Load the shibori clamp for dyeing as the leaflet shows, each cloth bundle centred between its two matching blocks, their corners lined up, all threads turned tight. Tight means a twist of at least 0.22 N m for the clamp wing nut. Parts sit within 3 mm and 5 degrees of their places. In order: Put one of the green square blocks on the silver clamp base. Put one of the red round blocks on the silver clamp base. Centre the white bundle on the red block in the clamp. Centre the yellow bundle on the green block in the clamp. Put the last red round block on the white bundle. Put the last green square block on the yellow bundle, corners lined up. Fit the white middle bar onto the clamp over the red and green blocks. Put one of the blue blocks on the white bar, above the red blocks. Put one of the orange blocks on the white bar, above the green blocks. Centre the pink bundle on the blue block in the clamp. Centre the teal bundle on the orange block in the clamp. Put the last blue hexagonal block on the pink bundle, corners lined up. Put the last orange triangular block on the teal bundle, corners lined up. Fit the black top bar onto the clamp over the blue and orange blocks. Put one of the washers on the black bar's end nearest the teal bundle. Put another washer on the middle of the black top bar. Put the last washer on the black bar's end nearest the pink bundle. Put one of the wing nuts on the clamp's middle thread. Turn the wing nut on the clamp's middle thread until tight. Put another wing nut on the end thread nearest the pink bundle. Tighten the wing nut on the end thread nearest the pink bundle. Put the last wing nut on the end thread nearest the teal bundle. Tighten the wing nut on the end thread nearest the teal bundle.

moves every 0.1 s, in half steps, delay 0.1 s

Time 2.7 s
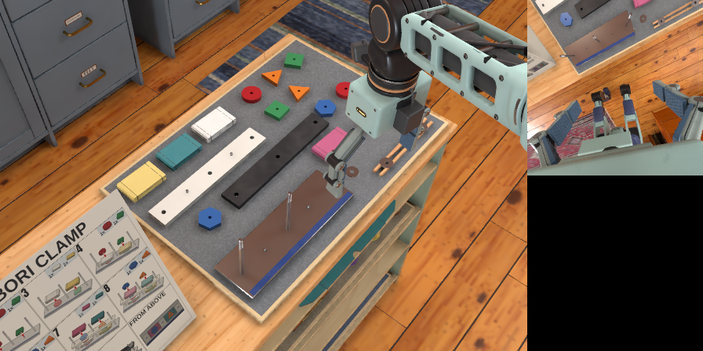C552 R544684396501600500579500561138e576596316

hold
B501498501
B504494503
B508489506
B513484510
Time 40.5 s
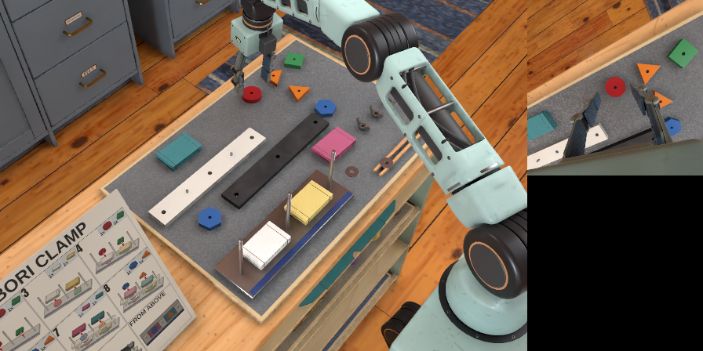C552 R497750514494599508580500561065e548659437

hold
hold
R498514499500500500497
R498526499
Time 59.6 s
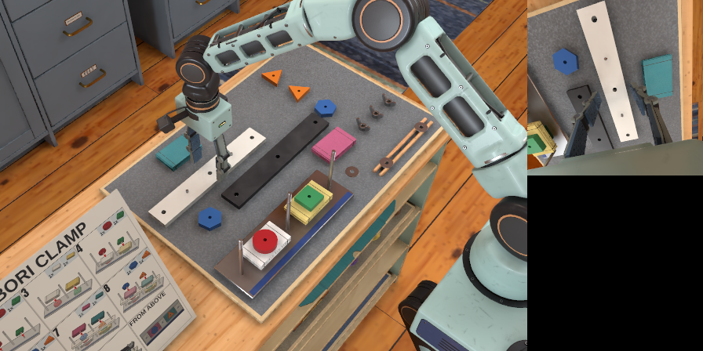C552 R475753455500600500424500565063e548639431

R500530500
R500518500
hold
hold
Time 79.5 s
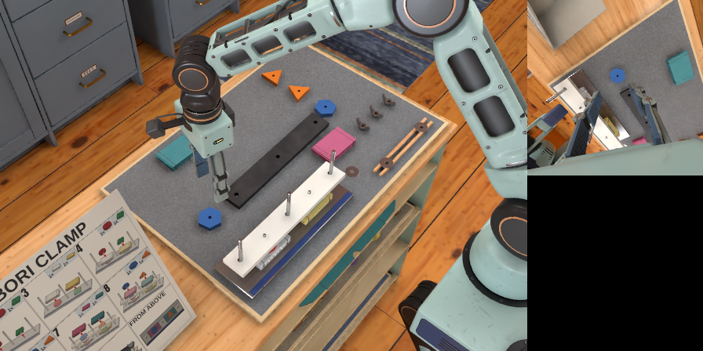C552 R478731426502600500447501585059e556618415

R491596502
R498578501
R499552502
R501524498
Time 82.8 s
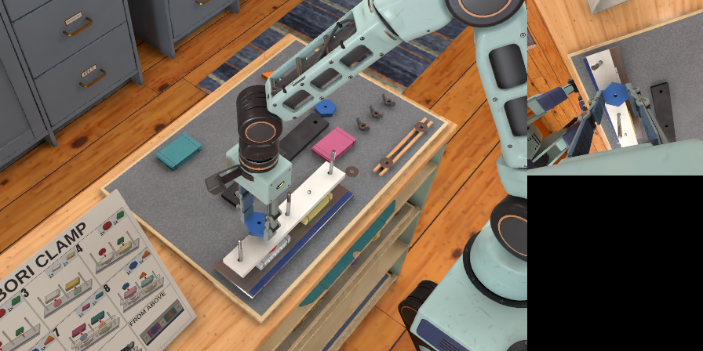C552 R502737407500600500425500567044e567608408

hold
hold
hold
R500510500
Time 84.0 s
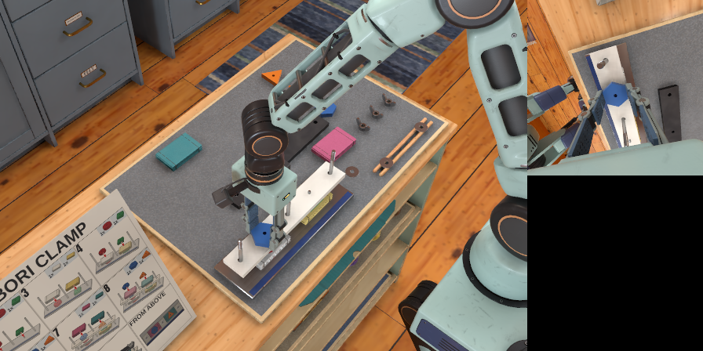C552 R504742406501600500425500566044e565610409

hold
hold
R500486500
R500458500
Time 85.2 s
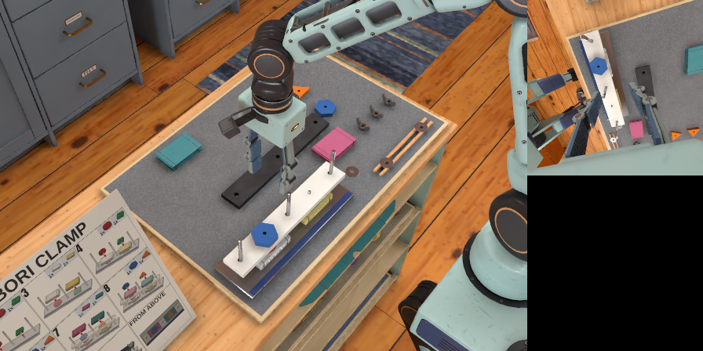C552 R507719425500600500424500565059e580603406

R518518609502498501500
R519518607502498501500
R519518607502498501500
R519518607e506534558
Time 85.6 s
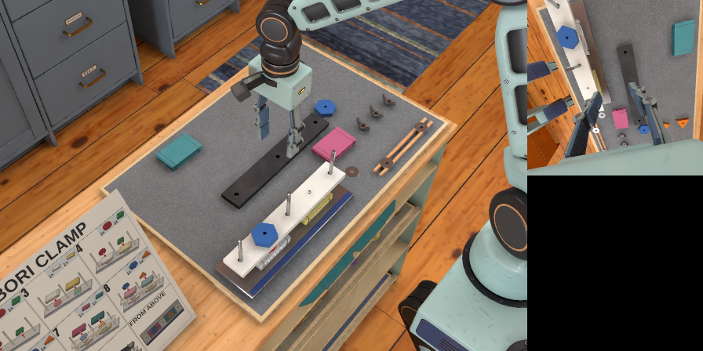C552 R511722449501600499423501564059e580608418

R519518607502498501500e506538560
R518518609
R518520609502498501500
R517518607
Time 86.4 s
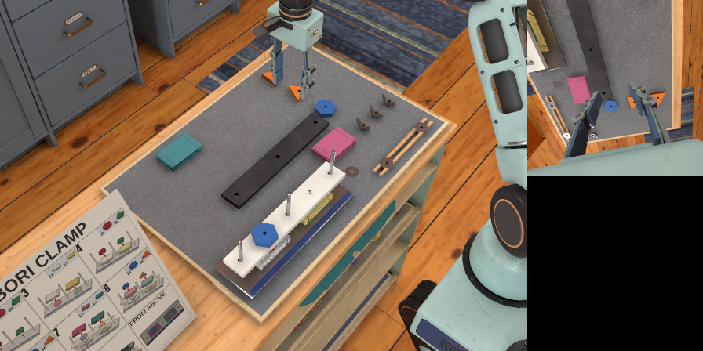C552 R519730496501600499421501561059e580628442

R517546592
R511566576502498501500
R506576550
R502572523
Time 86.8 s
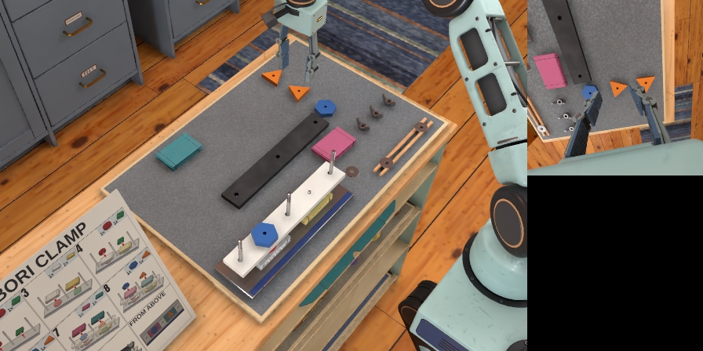C552 R522740515501600499420501560059e577644452

R498548506
R498522499
hold
hold
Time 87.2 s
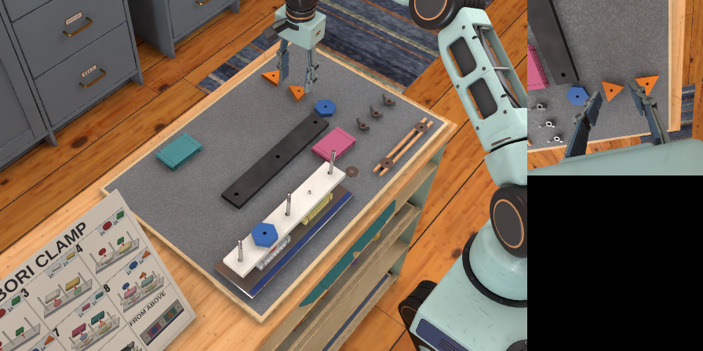C552 R523751518501600499420501560059e576651455

hold
R500514500
R500528500
R500536500
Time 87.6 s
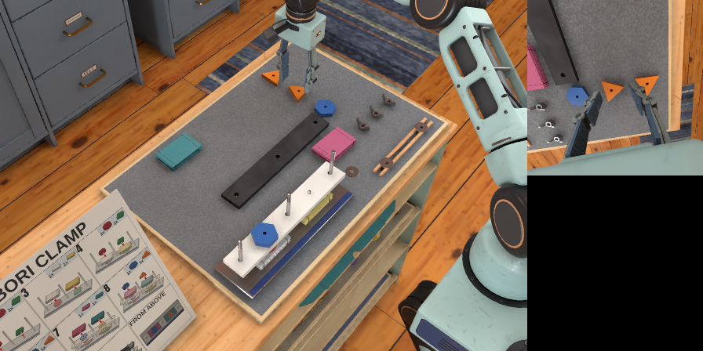C552 R523752518500600500420500560059e576651455

R500532500
R500518500
hold
R501500498
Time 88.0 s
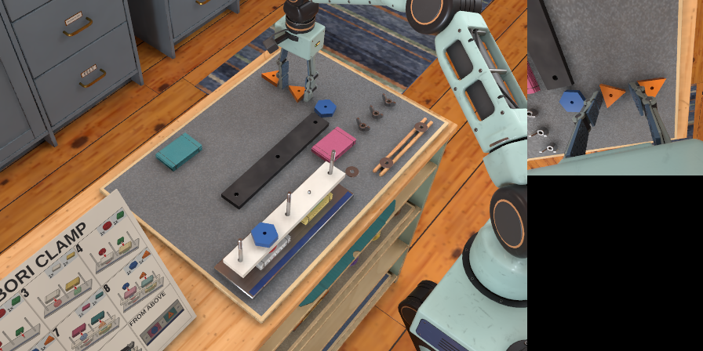C552 R523758518500600500420500560059e575654456

hold
R500500500500500500460
R500500500500500500460
R500500500500500500460
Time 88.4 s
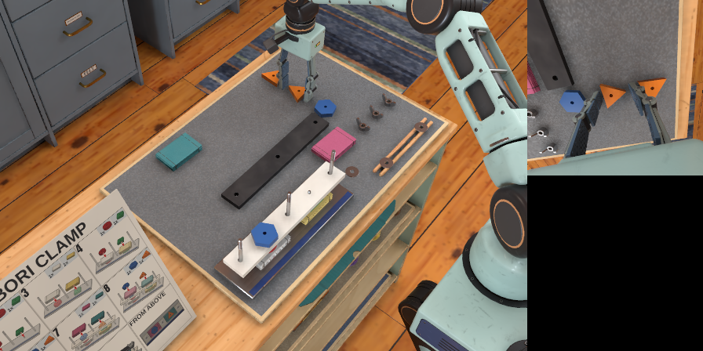C552 R523758518500600500420500560056e575654456

R500500500500500500460
R500500500500500500490
R500500500500500500490
R500496500500500500490
R500472500
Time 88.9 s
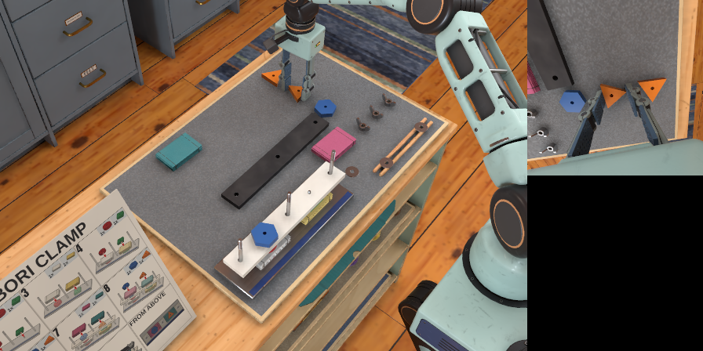C552 R523758518500600500420500560044e575654456

R501444498
R501416488
R501404475
R500408450498502499500
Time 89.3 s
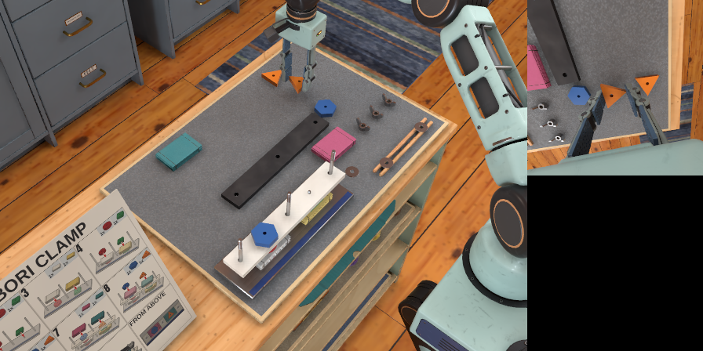C552 R523748517500600500420500560044e577647454

R500424427
R503444409499502498500
R505460397e526424447
R502472392498502499500
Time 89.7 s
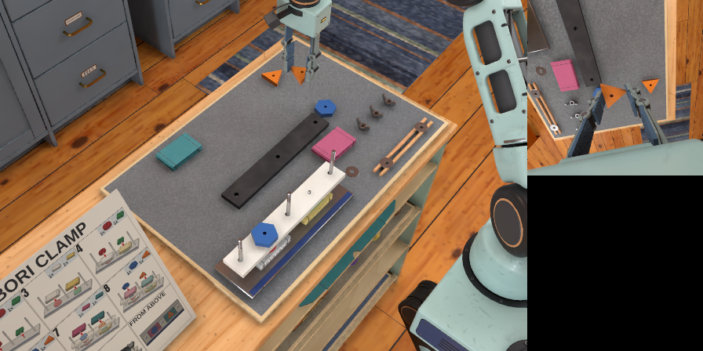C552 R523731503500600501421500561044e581630444

R502476394498504499500
R503476390
R503476390498502499500
R502476392
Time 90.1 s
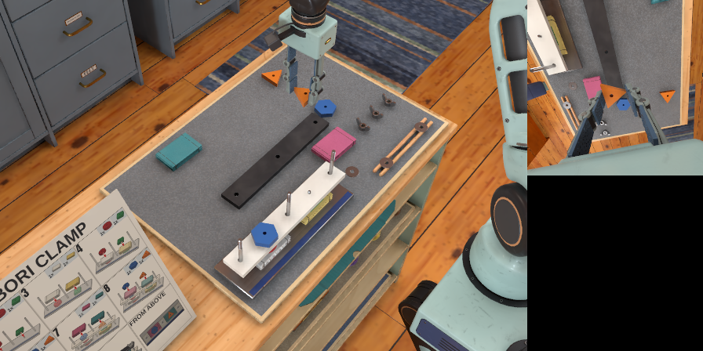C552 R524725480501600501422500562044e585615431

R502476392498502499500
R503476390498504499500
R502480392
R502498392498502499500
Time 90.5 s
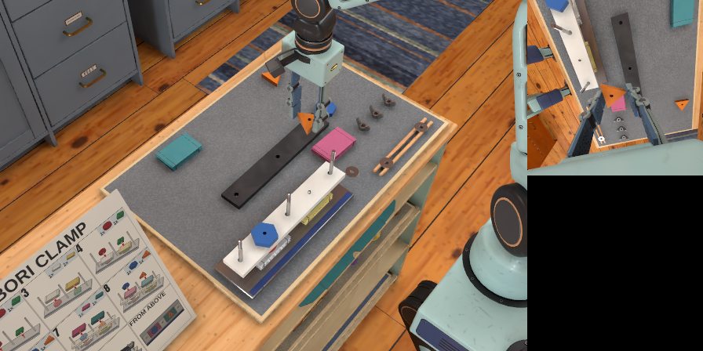C552 R524720456500600501423499564044e588605415

R502522401498502499500
R501556425
R501580452
R499580481
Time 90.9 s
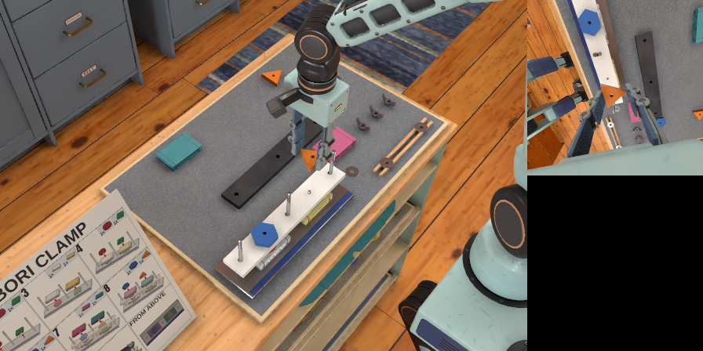C552 R525724436501600501424500565044e588601406

R500564494
R501536498
hold
hold
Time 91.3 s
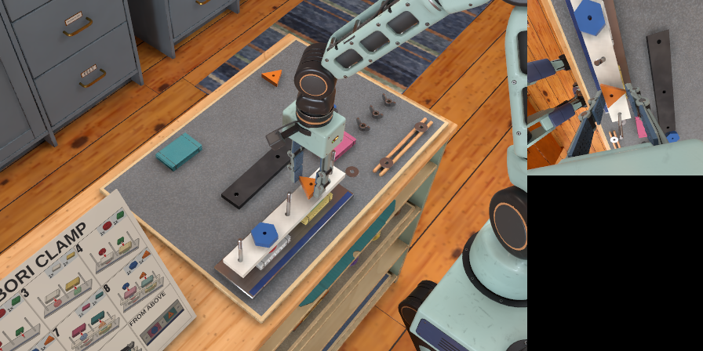C552 R525738433501600500424500565044e582605413

hold
R499508502
R499516502500502500500
R500520500
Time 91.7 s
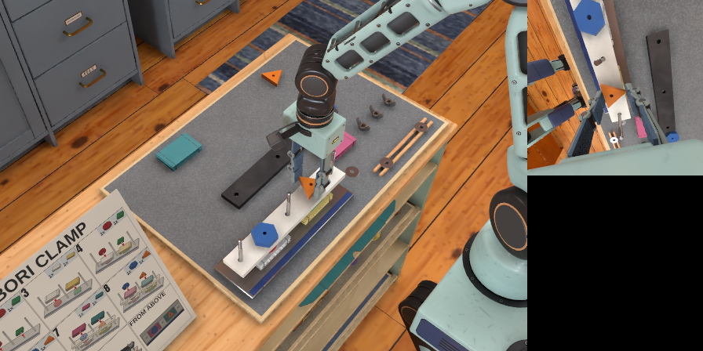C552 R525739433500600500424500565044e582605413

R500518500
hold
hold
R500500500
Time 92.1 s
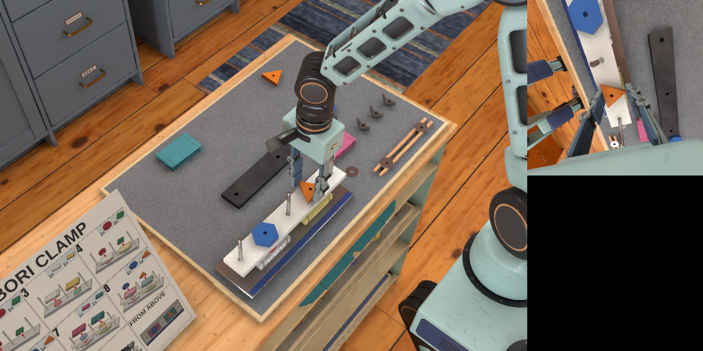C552 R525742433501600500425500566044e580606415

hold
R500500500500500500517
hold
hold
hold
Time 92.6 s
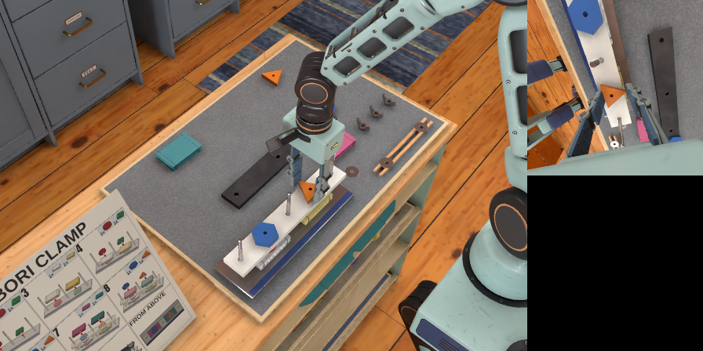C552 R525742433500600500425500566051e580606415

R500496500
R500472500
R499444502
R504416509
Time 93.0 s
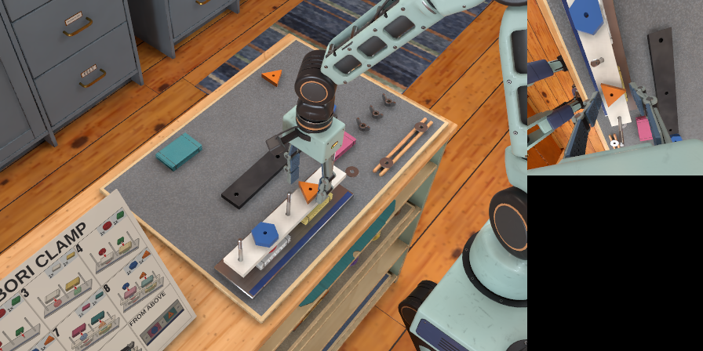C552 R525740433500600500425500566061e582605413

R510406524
R520420552498502499500
R532446578
R539478595498504499500
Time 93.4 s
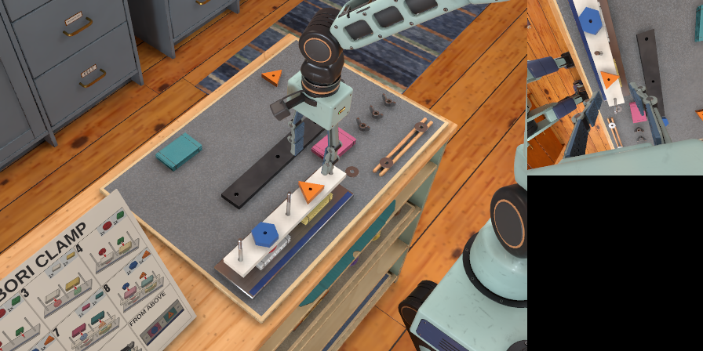C552 R527722439500600501425500566061e590600404

R544506600e517518551
R543526602500504500500
R541538597
R533556580502502499500
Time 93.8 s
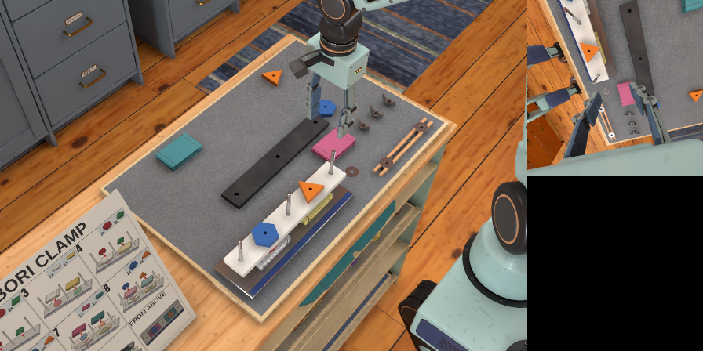C552 R536721460500600499427501568061e593603414

R527576564502502499500
R517592542502502501500
R509596526
R504584509
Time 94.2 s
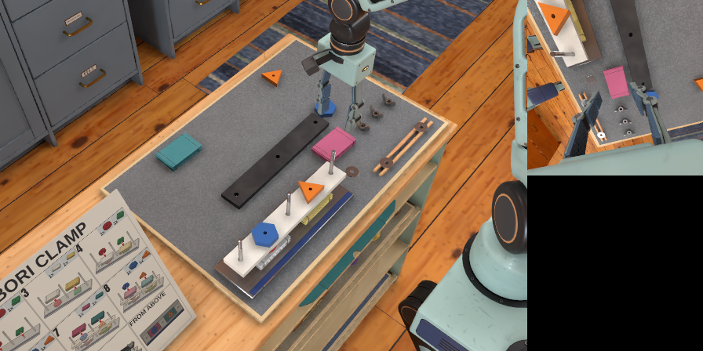C552 R542737474500600499428501569061e593612428

R500566500
R499536498
hold
R500500500
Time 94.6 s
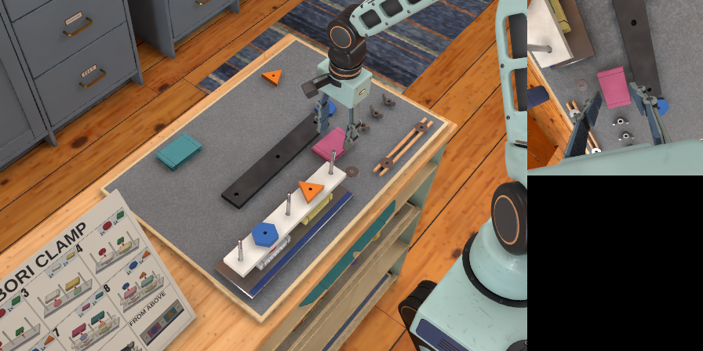C552 R543751475500600499428501569061e589618435

hold
R500502500
R501514498
R501526498
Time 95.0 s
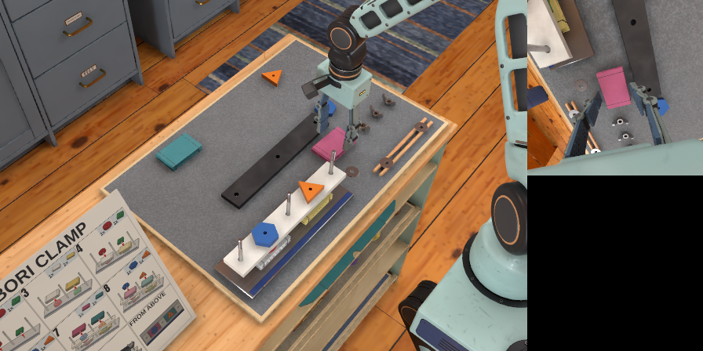C552 R543751475500600500428500569061e589618435

R500532500
R500530500
R500518500
hold
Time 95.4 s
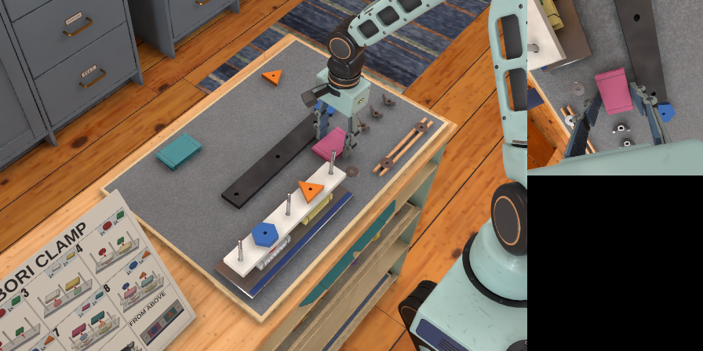C552 R543757475500600500428500569061e587621438

hold
R501500498500500500460
R500500500500500500460
R500500500500500500460
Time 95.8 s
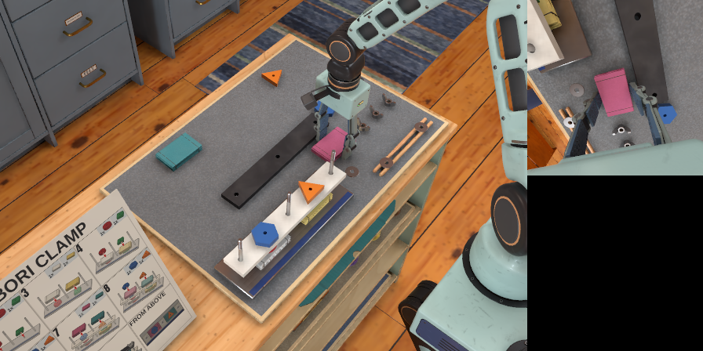C552 R543758475500600500428500569057e587621438

R500500500500500500490
R500494500500500500490
R500472500500500500490
R500444500
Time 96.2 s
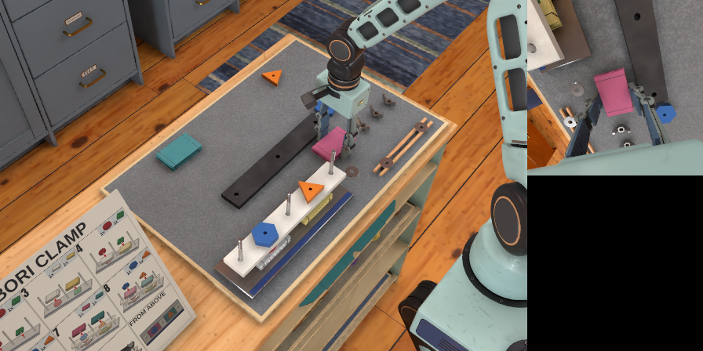C552 R543757475500600500428500569055e587621438

R500416500
R499400498
R496394493
R490396483
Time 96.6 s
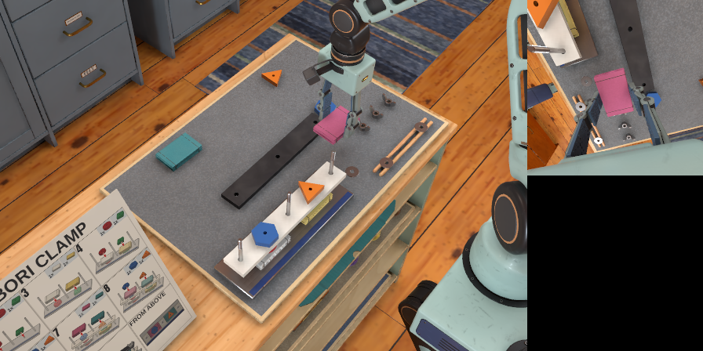C552 R543738475500600500428500569055e592613430

R478404462
R465422440
R456448423499498498500
R450466413
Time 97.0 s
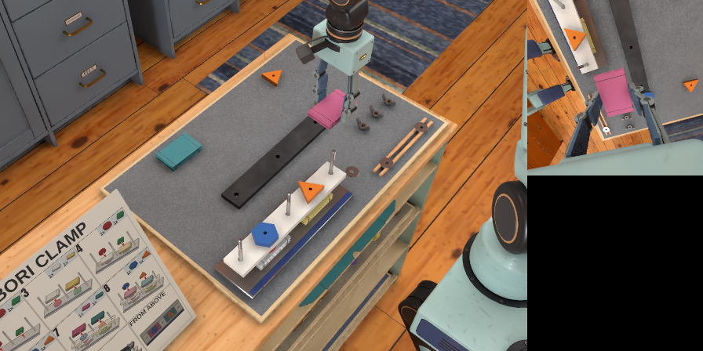C552 R537719465500600501428500569055e594604416

R448478408498498499500
R446482405498498501500
R447484403498496501500
R447484403
